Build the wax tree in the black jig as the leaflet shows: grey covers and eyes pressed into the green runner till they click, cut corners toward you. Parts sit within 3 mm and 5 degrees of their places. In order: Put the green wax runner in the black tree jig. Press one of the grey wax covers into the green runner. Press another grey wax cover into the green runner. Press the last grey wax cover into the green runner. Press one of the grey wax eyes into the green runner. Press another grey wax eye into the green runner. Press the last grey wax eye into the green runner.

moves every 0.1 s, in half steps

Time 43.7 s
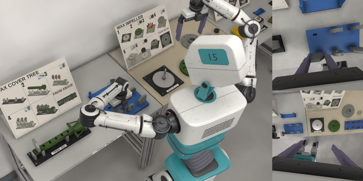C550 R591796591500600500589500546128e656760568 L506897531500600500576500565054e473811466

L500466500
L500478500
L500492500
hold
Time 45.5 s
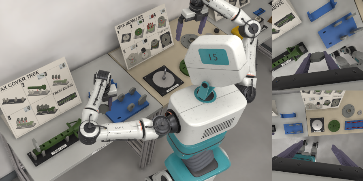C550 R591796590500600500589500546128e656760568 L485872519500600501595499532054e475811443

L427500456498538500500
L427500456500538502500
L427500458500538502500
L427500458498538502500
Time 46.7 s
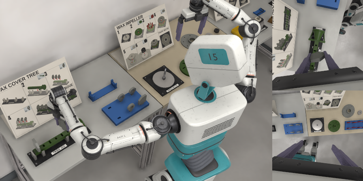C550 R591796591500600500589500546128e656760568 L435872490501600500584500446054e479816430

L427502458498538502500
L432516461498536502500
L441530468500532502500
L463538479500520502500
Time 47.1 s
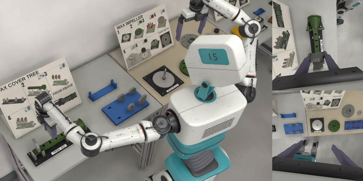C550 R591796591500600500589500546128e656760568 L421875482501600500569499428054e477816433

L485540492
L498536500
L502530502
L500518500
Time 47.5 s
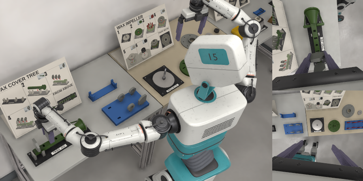C550 R591796591500600500589500546128e656760568 L418883480500600500565500424054e477816433

hold
hold
hold
L502504502
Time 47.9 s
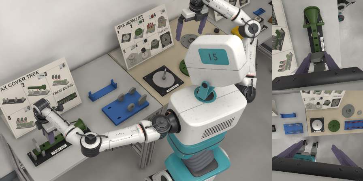C550 R591796591500600500589500546128e656760568 L418884480500600500565500424054e477816433

L502508502
L500510502
L500510500
L500510500
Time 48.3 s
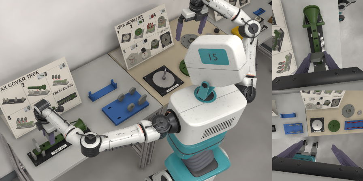C550 R591796591500600500589500546128e656760568 L418887480500600500565500424054e477817433

L500510500
L500508500
hold
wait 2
L500502500
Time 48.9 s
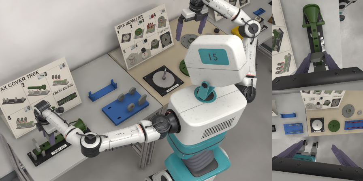C550 R591796591500600500589500546128e656760568 L418888480500600500565500424054e477817433

L500506500
L500510500
L500510500
hold
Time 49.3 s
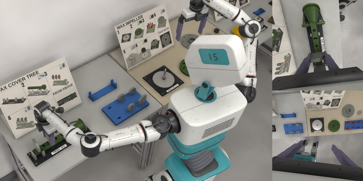C550 R591796590500600500589500546128e656760568 L418889480500600500565500424054e477817434

hold
L500504500
L500498500
L500496502
L500492502
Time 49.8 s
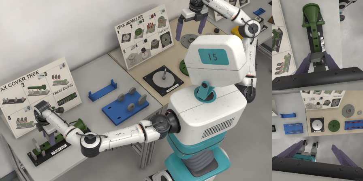C550 R591796591500600500589500546128e656760568 L418889480500600500565500424054e477817433

hold
hold
L500496500
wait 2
L500500500
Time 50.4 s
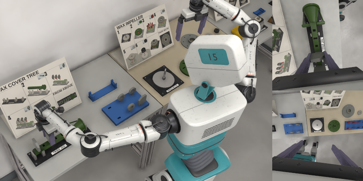C550 R591796591500600500589500546128e656760568 L418888480500600500565500424054e477817433

L500504500502500500516
hold
hold
hold
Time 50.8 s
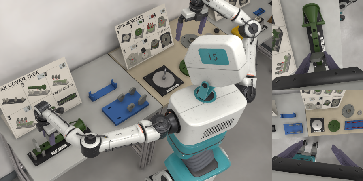C550 R591796590500600500589500546128e656760568 L418888480500600500565500424064e477817433

hold
hold
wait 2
L500480500
L500456500
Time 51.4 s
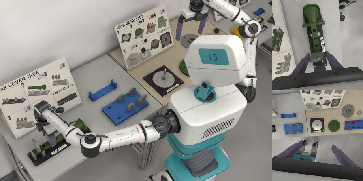C550 R591796591500600500589500546128e656760568 L418887480500600501565501424070e477817433

L502430502
L509418505498504500500
L531428520498512500500
L556448536500522498500
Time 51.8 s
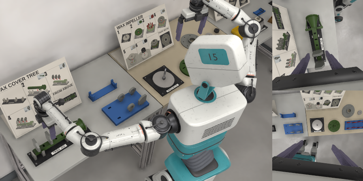C550 R591796590500600500589500546128e656760568 L420873481500600500563501422070e477815433

L576476548500528498500
L585496556500532500500
L589506558500534500500
L591506559500534498500
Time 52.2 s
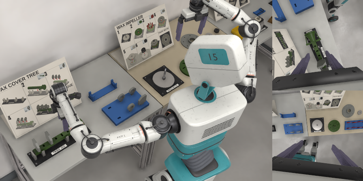C550 R591796591500600500589500546128e656760568 L439868493499600500542501409070e478816431

L591508559500534498500
L590508562500534498500
L590508560500534498500
L590506560500534498500e491488534
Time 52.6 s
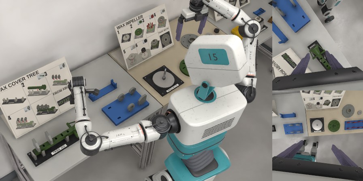C550 R591796590500600500589500546128e656760568 L456869505499600500521500402070e477815435

L591506559502532498500e491484538
L590506560502532498500
L589506558500534498500
L590506560500534498500
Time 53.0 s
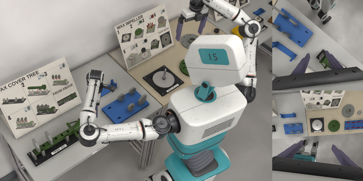C550 R591796591500600500589500546128e656760568 L475871517499600500496500400070e474812445

L590506560500534498500
L589504558502532498500
L589506558502532498500e499484577
L589506558500534500500
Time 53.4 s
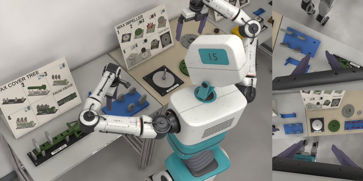C550 R591796590500600500589500546128e656760568 L497872532500600500468500405070e473809461

L590504560500534500500
L590506560502534498500
L588506560502534498500e521492590
L587506558502532500500e530490593
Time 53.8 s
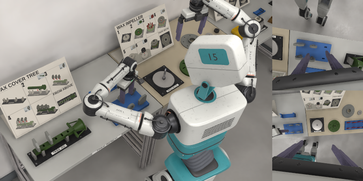C550 R591796590500600500589500546128e656760568 L517873545500600500444500417070e476807482

L589506558500532500500e536492592
L585510556500532500500e541496587
L569524547502526500500
L549538533502518500500
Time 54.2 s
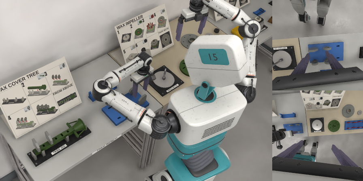C550 R591796591500600500589500546128e656760568 L535876556499600500427499432070e485807501

L527542518502510498500
L511536506
L502522502
hold
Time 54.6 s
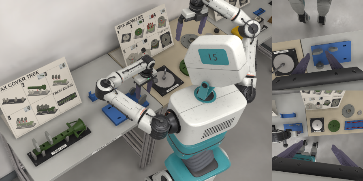C550 R591796590500600500589500546128e656760568 L539884559500600500424500435070e487811505

L500500500500502500500
hold
L500500500500500500500
L500504500500498500503
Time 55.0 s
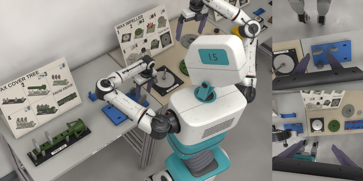C550 R591796591500600500589500546128e656760568 L539884559500600500423500436070e487811505

L500520500
L500538500
L500552500
L500556500500500500495
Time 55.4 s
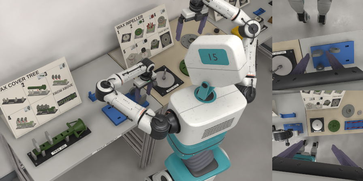C550 R591796591500600500589500546128e656760568 L539891559500600500424500435073e487814505

L500552500e500520502
L498542500e502514502
L500524500
hold
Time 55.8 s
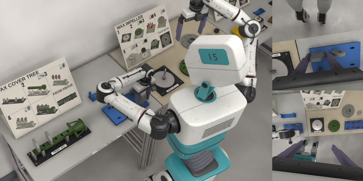C550 R591796591500600500589500546128e656760568 L539900559500600500424500435068e487818506

L500500500
L500500500502500500460
L500500500500500500460
L500500500500500500490
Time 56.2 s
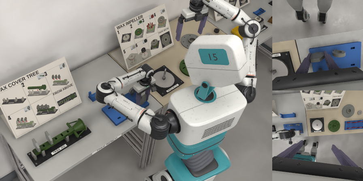C550 R591796590500600500589500546128e656760568 L539900559500600500424500435054e487818506

L500500500500500500490
L500498500500500500490
L500486500
L500474500
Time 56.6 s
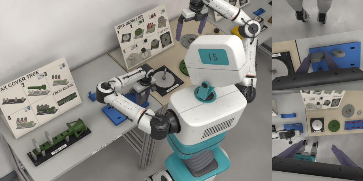C550 R591796591500600500589500546128e656760568 L539899559500600500424500435054e487818506

L500466500
L500464500
L500476500
hold
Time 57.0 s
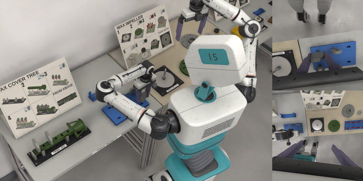C550 R591796591500600500589500546128e656760568 L539893559500600500424500435054e487815505

hold
L500478500
L500452500
L495426497500498500500
